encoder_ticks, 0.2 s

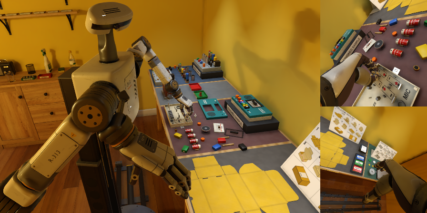R joints -49 71 95 119 93 -98 10, 327 -502 491, 0 0 -100, 100 0 0, 96, tips 15 -12 123, 21 106 124, 4 106 125, -13 107 122, -28 104 102. L joints 66 97 -121 104 -33 -1 109, 329 501 64, 0 0 -100, -98 22 0, 6, tips 15 -36 124, 24 -56 125, 6 -57 125, -10 -43 56, -22 -42 51. Torso joints 819. Base. Camera 408 -871 891, -16 86 -48, 99 16 -5
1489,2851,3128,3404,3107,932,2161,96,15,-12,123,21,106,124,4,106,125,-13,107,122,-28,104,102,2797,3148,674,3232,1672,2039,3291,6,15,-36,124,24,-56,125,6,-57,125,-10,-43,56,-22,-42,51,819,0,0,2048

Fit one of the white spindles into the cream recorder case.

1489,2851,3128,3404,3107,933,2161,96,15,-12,123,21,106,124,4,106,125,-13,107,122,-28,104,102,2983,3188,517,3188,1675,2106,3249,0,17,-49,119,22,-49,122,6,-50,122,-10,-42,56,-22,-42,51,819,0,0,2048
